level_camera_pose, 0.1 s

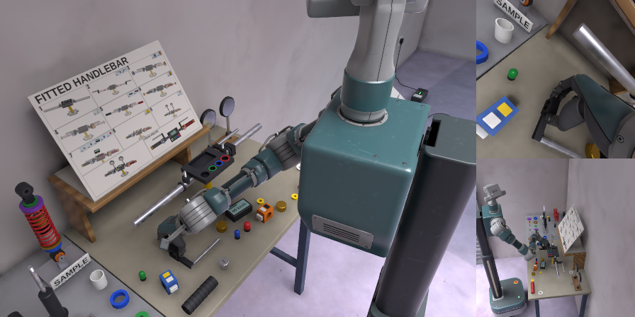R -213 892 715, 1 100 0, -79 0 61, 31, tips 15 23 124, 24 68 126, 6 69 125, -9 40 63, -21 40 56. Base. Camera 924, -2 62 78, 100 3 0
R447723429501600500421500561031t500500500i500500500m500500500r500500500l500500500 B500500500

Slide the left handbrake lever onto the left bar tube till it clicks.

R447719429501600500421501561016t502520495i498489497m500491497r500500499l500500499
